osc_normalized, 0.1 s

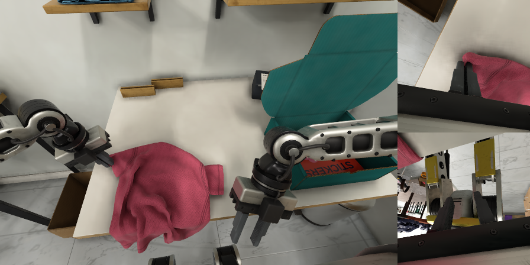R 163 -116 838, -52 35 -78, -21 -94 -28, 36. L 407 221 806, 7 -19 -98, 31 -93 20, 3. Base. Head -8 50. Camera 116 -11 1248, 64 -9 -77, -14 -99 0

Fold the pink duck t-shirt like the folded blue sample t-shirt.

[0.017, -0.019, 0.053, -0.001, -0.015, -0.001, 0.34, 0.000, 0.000, 0.000, 0.000, 0.000, 0.000, 1.00, 0.000, 0.000, 0.000, 0.000, 0.000]
